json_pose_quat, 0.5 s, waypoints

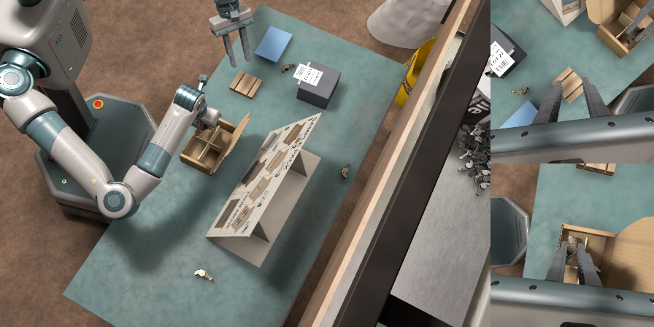R 569 -79 71, 5 25 -97, 98 -19 0, 19. L 624 136 150, 28 -32 -91, -75 -66 0, 40. Base. Camera 887 -830 1539, -10 40 -91, 97 25 1
{"right": {"position": [0.569, -0.079, 0.071], "rotation": [0.082, -0.765, -0.630, -0.103], "gripper": 0.019}, "left": {"position": [0.624, 0.136, 0.150], "rotation": [0.088, 0.891, -0.400, 0.198], "gripper": 0.040}, "base": [0.000, 0.000, 0.000]}

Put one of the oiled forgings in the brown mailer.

{"right": {"position": [0.569, -0.079, 0.027], "rotation": [0.083, -0.766, -0.629, -0.104], "gripper": 0.011}}
